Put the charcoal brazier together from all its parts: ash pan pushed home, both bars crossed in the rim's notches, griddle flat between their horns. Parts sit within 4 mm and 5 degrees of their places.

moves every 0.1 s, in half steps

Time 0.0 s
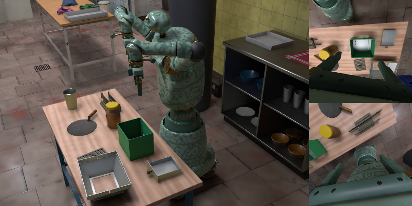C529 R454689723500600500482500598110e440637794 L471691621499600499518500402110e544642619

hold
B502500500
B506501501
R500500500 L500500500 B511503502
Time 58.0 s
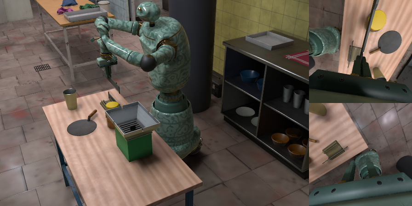C529 R410715786501600499487501599032e398669857 L423711702499600501411500454004e484677671

L543470396
L544476395
L545482393498498499500
L545488393
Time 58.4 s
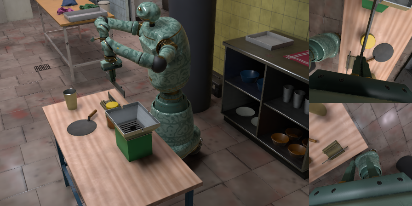C529 R410715786501600499487501599032e398669857 L431708683500600501411500454004e498677667

L545490393
L545494393
L545496393
L545498393
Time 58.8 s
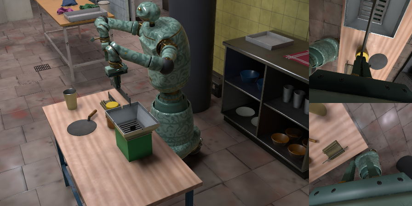C529 R410715786501600499487501599032e398669857 L442707657500600501411500454004e508679665

L545500393
L545504393
L547506394497498501500
L544508399
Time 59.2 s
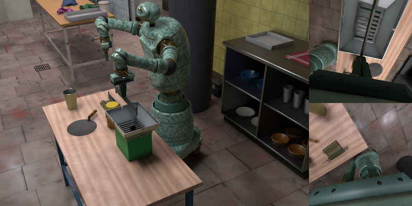C529 R410715786501600499487501599032e398669857 L452708634499600501412500453004e512680665

L541512406
L533516422
L525518441
L516516463
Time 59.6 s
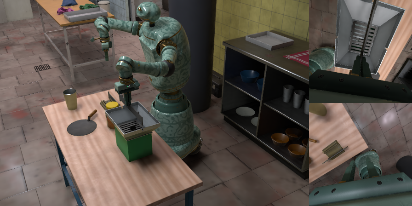C529 R410715786500600499487501599032e398669857 L458713619499600501412500453004e509682665

L509514482
L504508493
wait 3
L502496501
hold
L501496503
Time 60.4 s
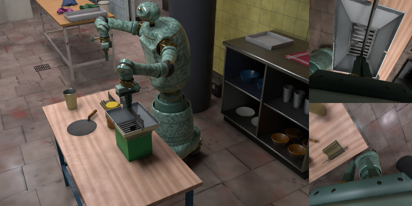C529 R410715786501600499487501599032e398669857 L458715617499600500412500453004e509683665

hold
hold
hold
L504502502
L504510502
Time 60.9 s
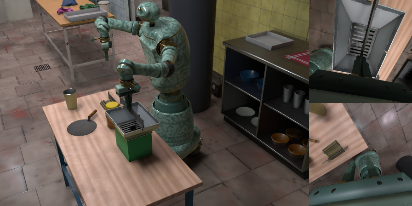C529 R410715786501600499487501599032e398669857 L458715618499600500412500453004e509683665

L502518501
L502524501
L502526501
L502524501e511506501
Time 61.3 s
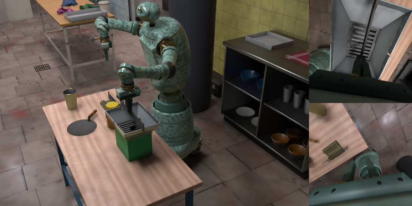C529 R410715786501600499487501599032e398669857 L459721618499600500412500453004e511686664

L502516501e509498500
L502510501
hold
hold
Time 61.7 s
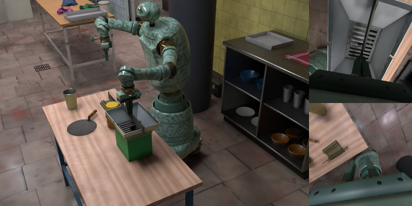C529 R410715786501600499487501599032e398669857 L459724618500600500412499453004e512686664

hold
L502500501500500500522
hold
hold
hold
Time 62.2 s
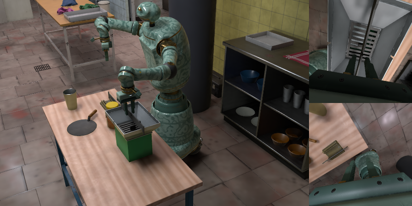C529 R410715786501600499487501599032e398669857 L459724618500600500412500453026e512686664

L500492500
L500480500
L500464504
L498450508
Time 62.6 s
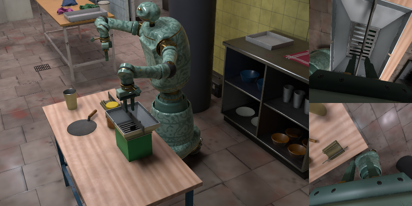C529 R410715786501600499487501599032e398669857 L459720618500600500412500453026e511684664

L493446523
L486454549
L480468575500500500504
L476480596
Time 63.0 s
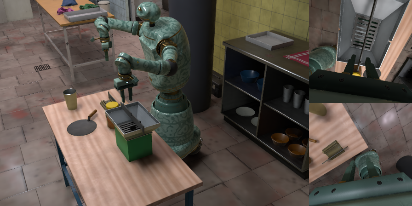C529 R410715786501600499487501599032e398669857 L455710630499600499412499453030e513681664

L474492605
L470502608
L470510608
L470518608
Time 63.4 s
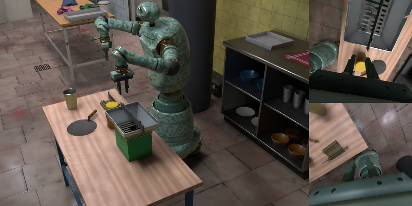C529 R410715786501600499487501599032e398669857 L448711653499600499412499453030e516681664

L470524608
L471530606503502499500
L470534604
L470536604
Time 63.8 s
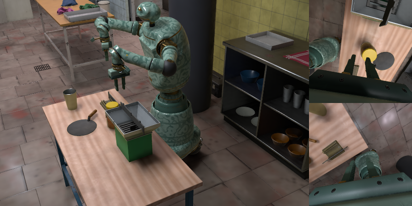C529 R410715786501600499487501599032e398669857 L441717675499600499411499454030e512682664

L470538604
L471542602
L472544600
L473546598
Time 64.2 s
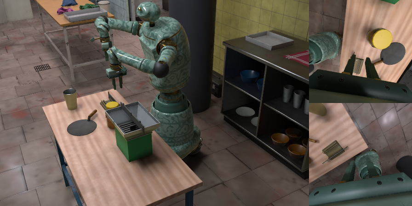C529 R410715786500600499487501599032e398669857 L436725693500600499411499454030e501684666

L474550596
L472552596
L474556592
L475560590
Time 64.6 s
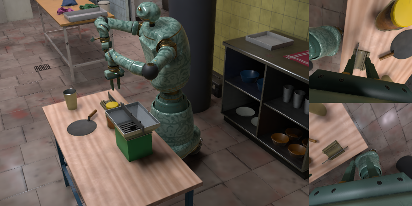C529 R410715786500600499487501599032e398669857 L430736714500600500411500454030e487688670

L477566580
L481568569
L485564553
L490558538
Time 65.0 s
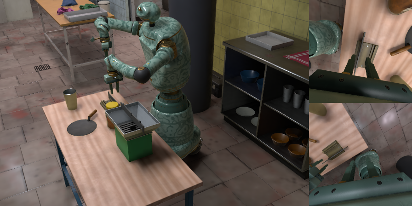C529 R410715786500600499487501599032e398669857 L425752730500600500411500454030e475696676

L495546520
L497534510
L500522504
hold
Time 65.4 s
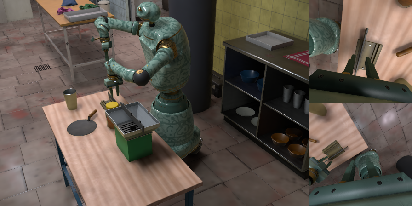C529 R410715786500600499487501599032e398669857 L424759732500600500411500454030e473702678

hold
L500498500
hold
L500506500
L500518500
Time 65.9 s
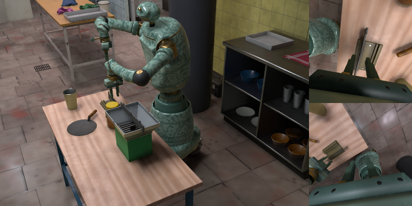C529 R410715786501600499487501599032e398669857 L424760731499600500411499454030e474702678

L500530500
L500540500
L501540498
L501530498
